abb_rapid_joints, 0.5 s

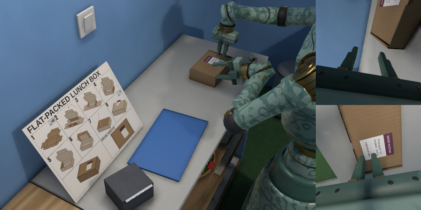R joints 66 37 -57 100 111 -126 10, 503 -186 103, 4 7 -100, 100 -5 4, 16. L joints 47 9 -84 111 9 -118 27, 465 -35 110, 94 -5 -33, -33 2 -95, 50. Torso joints 315. Base. Camera 56 1187 971, 38 -66 -64, -87 -50 0
T_ROB_R: MoveAbsJ [65.8,36.5,-57.3,100.0,111.0,-125.5,9.8], vmax, fine, tool0;
T_ROB_R: g_MoveTo 16.0;
T_ROB_L: MoveAbsJ [47.0,8.7,-84.5,111.5,8.8,-117.6,27.3], vmax, fine, tool0;
T_ROB_L: g_MoveTo 50.1;
Set_torso [315.5];
Set_base [0.0,0.0,0.0];

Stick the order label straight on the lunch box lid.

T_ROB_R: MoveAbsJ [64.2,51.3,-46.4,106.1,121.9,-122.5,4.1], vmax, fine, tool0;
T_ROB_R: g_MoveTo 59.8;
T_ROB_L: MoveAbsJ [47.0,8.7,-84.6,111.3,8.8,-117.5,27.4], vmax, fine, tool0;
Set_base [0.1,0.1,0.0];
